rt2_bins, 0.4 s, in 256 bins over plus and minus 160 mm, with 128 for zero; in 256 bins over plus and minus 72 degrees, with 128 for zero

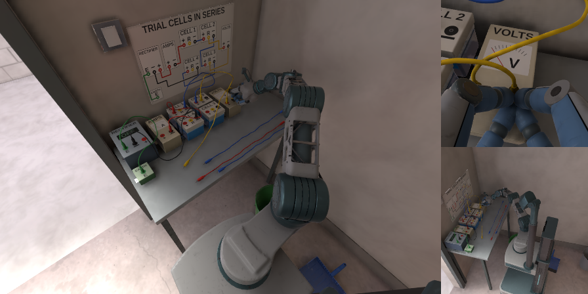R 662 -420 98, 75 16 -65, -25 -83 -49, 4, tips 0 -14 156, 12 0 156, 0 9 154, -7 0 154. Base. Head -34 50. Camera 4 120 695, 53 -36 -77, -56 -83 0

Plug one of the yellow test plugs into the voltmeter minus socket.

0 128 127 122 128 128 128 255 128 128 128 128 128 128 128 128 128 128 128 128 128 128 128 128 128
